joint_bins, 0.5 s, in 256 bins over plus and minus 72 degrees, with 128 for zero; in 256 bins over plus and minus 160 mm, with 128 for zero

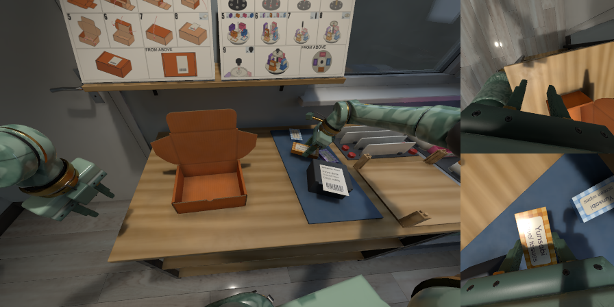R joints 101 61 -115 67 -82 66 -74, 569 -467 52, 18 23 -96, 79 -61 0, 54. L joints 115 61 -106 128 114 -96 -28, 435 254 164, 14 1 -99, 82 -57 11, 40. Torso joints 254. Base. Head -14 46. Camera 181 -20 529, 67 -17 -72, -25 -97 0

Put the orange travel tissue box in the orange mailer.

139 137 124 171 101 118 193 120 128 128 128 128 128 128 128 93 128 128 128 128 128 128
